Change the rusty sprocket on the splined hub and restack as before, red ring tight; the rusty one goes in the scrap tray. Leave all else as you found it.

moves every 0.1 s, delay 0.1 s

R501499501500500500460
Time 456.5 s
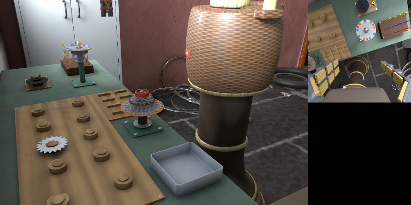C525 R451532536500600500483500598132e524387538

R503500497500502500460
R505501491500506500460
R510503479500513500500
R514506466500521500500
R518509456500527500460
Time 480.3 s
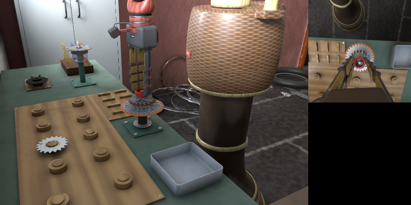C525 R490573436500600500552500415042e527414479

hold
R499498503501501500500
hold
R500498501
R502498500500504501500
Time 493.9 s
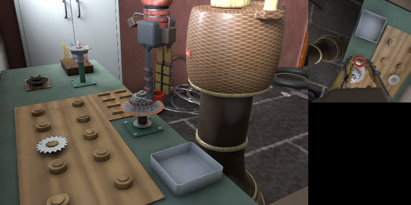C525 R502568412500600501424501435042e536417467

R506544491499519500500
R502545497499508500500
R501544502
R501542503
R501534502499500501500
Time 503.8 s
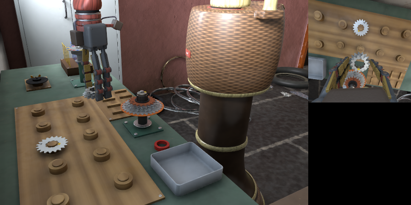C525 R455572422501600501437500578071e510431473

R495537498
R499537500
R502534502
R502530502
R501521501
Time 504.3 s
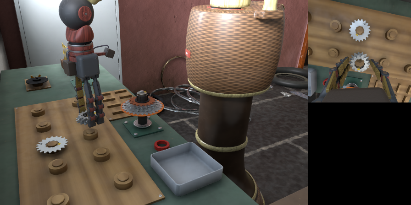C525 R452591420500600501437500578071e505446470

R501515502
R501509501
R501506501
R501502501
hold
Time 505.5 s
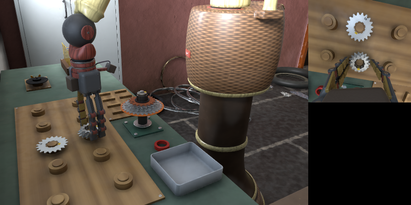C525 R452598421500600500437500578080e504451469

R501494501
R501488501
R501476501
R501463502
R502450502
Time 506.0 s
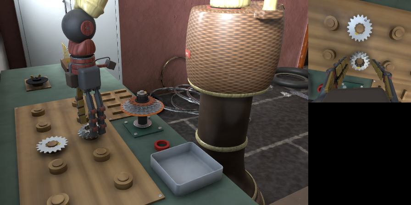C525 R452593421500600500437500578080e506444470

R505443503
R515446507500500499508
R529456512
R542471518
R551485521
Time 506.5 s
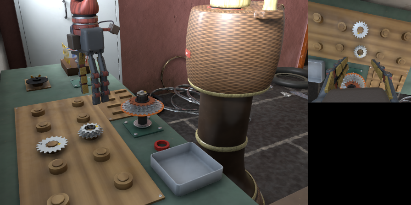C525 R460568424500600500437500578081e515422477

R554494523
R553498523
R547499521
R539502518
R527505512
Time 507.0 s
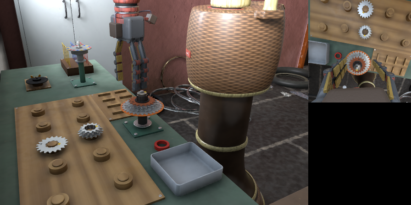C525 R485566435499600500437500578088e527411480

R513507506
R504507502
R501503501500500500500
hold
hold
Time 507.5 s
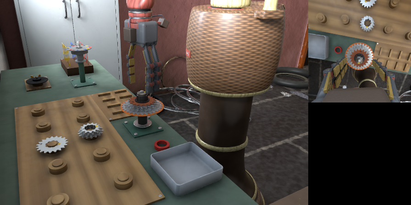C525 R490570436500600500437500578088e528412480

hold
hold
hold
R500505501
R500512501
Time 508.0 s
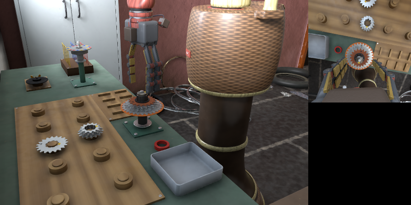C525 R490570436500600500437500578088e527412479

R501520501
R501523501
R502519501
R501512501
R501504501
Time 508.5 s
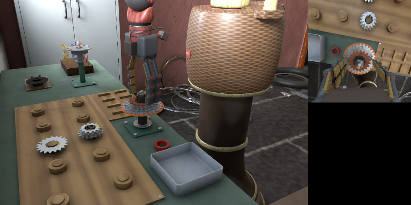C525 R490580436500600500437500578088e524419476

hold
hold
R501498502500500500479
hold
hold
hold
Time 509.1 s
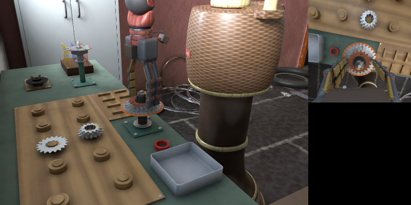C525 R490581437500600500437500578088e524420476

hold
R501498501
hold
hold
hold
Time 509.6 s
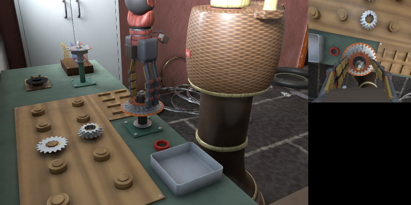C525 R490581436500600500437500578079e524420476

hold
hold
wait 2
R501496501
R500491502
R500487503
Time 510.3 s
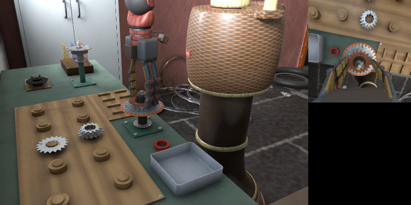C525 R490580436500600500437500578079e525419476

R499487503
R499490504
R499493504
R499495504
R499495504
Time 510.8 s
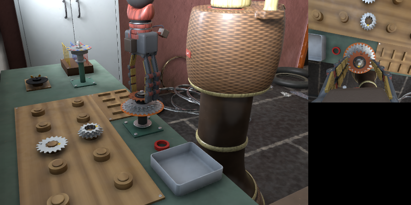C525 R490577437500600500437500578079e525416478

hold
R499495504
R499495504
R499495504
R499495503
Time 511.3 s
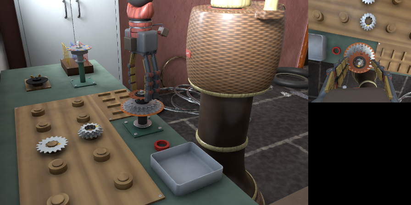C525 R490575437500600500437500578079e526416478

R500495502
R501492501
R501488501
R501485501
R501485500
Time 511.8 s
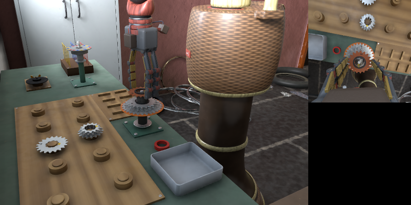C525 R490572437500600500437500578079e527413479

R502488500
R501492500
hold
hold
R501498501
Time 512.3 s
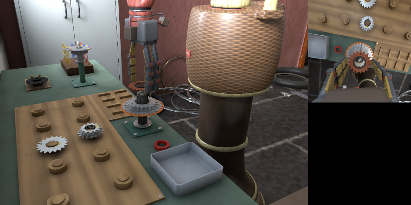C525 R490569437500600500437500578079e528411480

hold
hold
hold
R503495497
R506493491500501500500
R512493477500504500500
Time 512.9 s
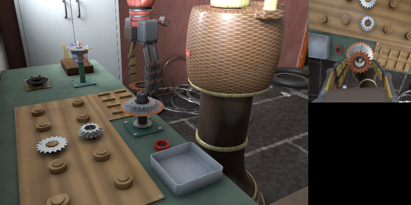C525 R491568435500600500437500578079e529411479

R519497464500507500500
R524499453499508500500
R526501449499508500500
R527504449499507500500
R527510451499506500500
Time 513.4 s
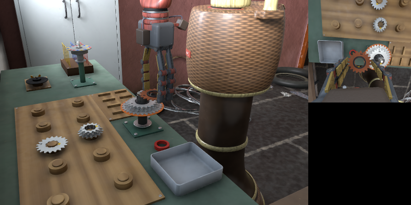C525 R502568412500600501448499585079e536416467

R525516452499504500500
R524522453499503499500
R523526456
R521528459
R518526467
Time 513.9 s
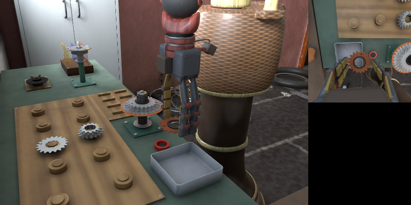C525 R513579390500600501452499588079e541429455

R514522474
R508516486
R503511496
R500504501
hold
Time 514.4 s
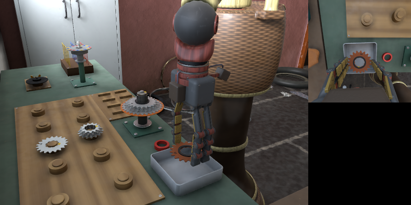C525 R518589380501600500452500588079e544441447

R500498501
hold
hold
hold
R501502502
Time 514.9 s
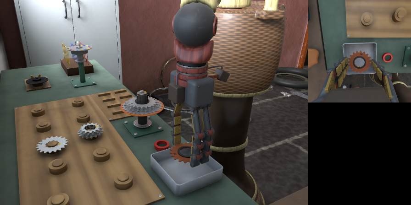C525 R518589380500600500452500588079e544442447

R501507502500501501500
R501515502
R500519501
R500521501
R500518501
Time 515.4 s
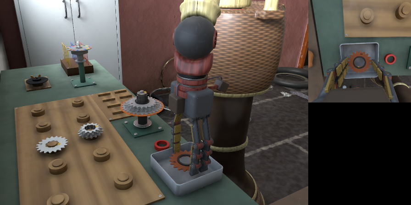C525 R518598380500600501453499588079e543448445

R501513501499500500500
R501507501
R501502501
hold
hold
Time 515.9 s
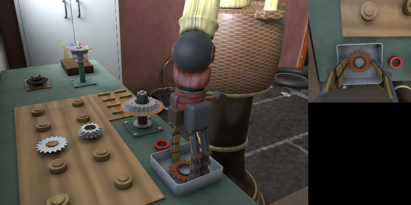C525 R518603380500600500453500588079e543452444

hold
R501498501500500500510
R501498502500500500508
hold
hold
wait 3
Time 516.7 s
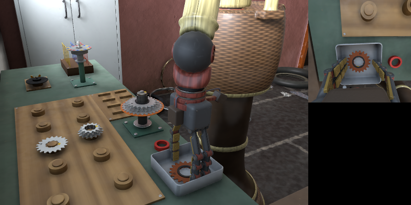C525 R518602380500600500453500588087e543452444

hold
R501494501
R501487501
R501474501
R501462501
R491459504500501500504
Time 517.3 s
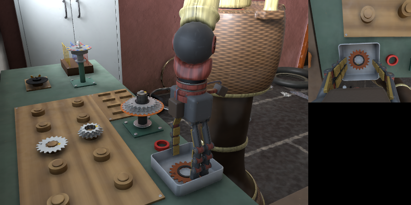C525 R518594380500600500453500588087e544445446

R473467509500502500500
R455481514500503500500
R444491515500504500500
R441497516501505500500
R441498517501505500500
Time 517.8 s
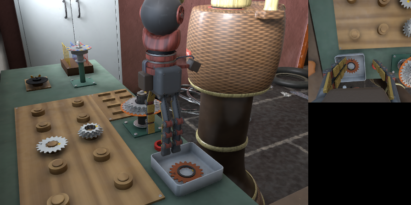C525 R496585386500600500458500591091e532441452

R442498517500505501500
R442497517500505501500
R442498518500505501500
R440498517500505501500
R441500518500505501500
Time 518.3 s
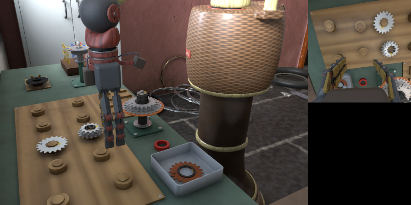C525 R465585394500600500466500594091e516448458

R441501517500504501500
R442502517500504501500
R442502517499505501500
R449506515499505501500
R461512512
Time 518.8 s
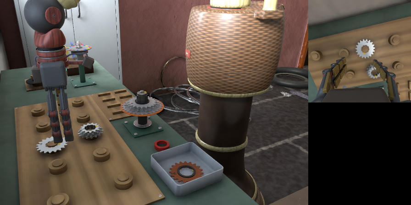C525 R435587402501600500474500597091e501462464

R478515507500502501500
R492514504500501501500
R500508501
hold
hold
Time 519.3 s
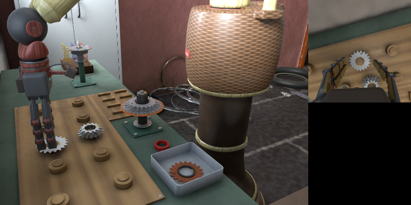C525 R428594403500600500476500597091e498472465

hold
hold
hold
R503504502
R504509503
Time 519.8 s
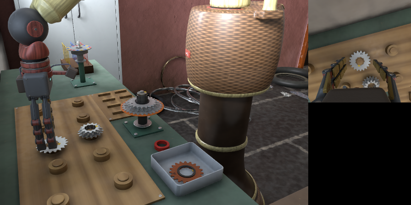C525 R428594403500600500476500597091e498472465

R504512503
R501508502
R501504502
hold
R502497501
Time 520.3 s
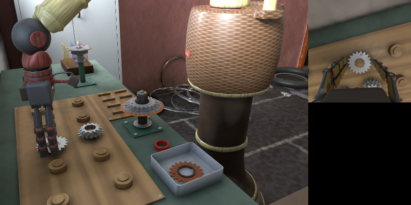C525 R429599404500600500476500597091e498476465

R502497501500500500477
hold
hold
hold
hold
